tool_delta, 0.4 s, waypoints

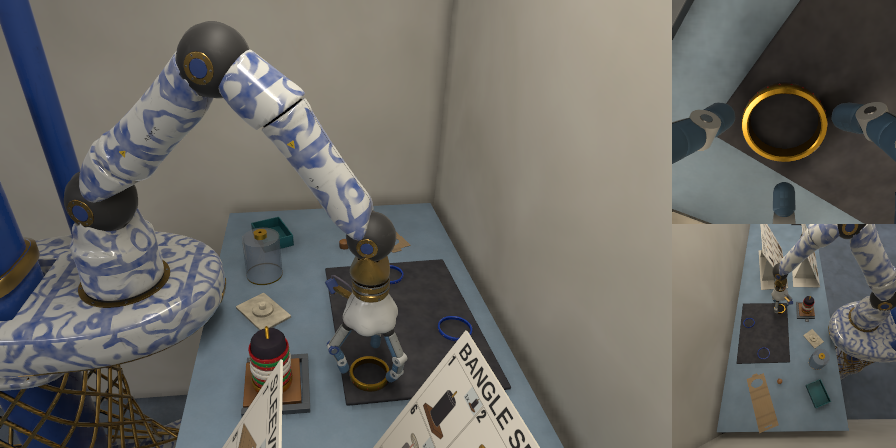R 50 623 608, 1 100 0, 97 -1 25, 76, tips 0 -46 146, 40 23 146, -40 23 147. Base. Camera 673, -1 50 87, 100 2 0

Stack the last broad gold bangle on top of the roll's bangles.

R502500528500500500503t500499500i502501500m498501500 B500500500
